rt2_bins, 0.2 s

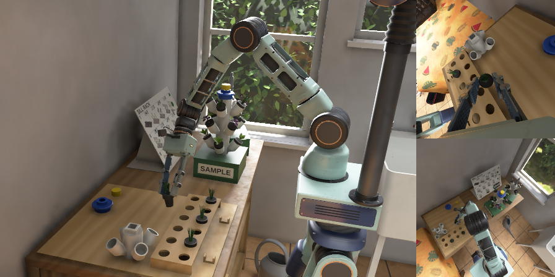R 505 53 134, 4 62 -79, 92 -33 -22, 38. Base. Camera 128 1213 790, 20 -91 -36, -97 -23 5

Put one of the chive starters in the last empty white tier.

0 156 155 127 142 148 118 188 128 128 128
